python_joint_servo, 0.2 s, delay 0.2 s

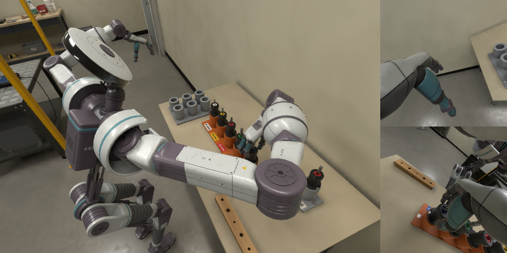R joints 139 72 -112 107 124 -105 -126, 531 -421 165, 2 2 -100, -95 32 -1, 56, tips 21 20 153, 34 95 154, 9 96 155. L joints 98 96 -49 110 88 -71 16, 603 587 329, 0 0 -100, -100 0 0, 119, tips 22 14 152, 30 -130 154, 6 -130 154. Torso joints 385. Camera -47 -740 916, 44 59 -68, 74 -66 -10
right.servo_j([2.425, 1.251, -1.963, 1.863, 2.156, -1.828, -2.200])
right.gripper.move(0.056)
right.move_thumb(0.021, 0.020, 0.153)
right.move_index(0.034, 0.095, 0.154)
right.move_middle(0.009, 0.096, 0.155)
left.servo_j([1.715, 1.672, -0.863, 1.917, 1.541, -1.231, 0.285])
left.gripper.move(0.119)
left.move_thumb(0.022, 0.014, 0.152)
left.move_index(0.030, -0.130, 0.154)
left.move_middle(0.006, -0.130, 0.154)
torso.move(0.385)

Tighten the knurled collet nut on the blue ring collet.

right.servo_j([2.439, 1.178, -1.986, 1.930, 1.996, -1.970, -2.541])
right.move_thumb(0.022, 0.020, 0.153)
right.move_middle(0.009, 0.096, 0.154)
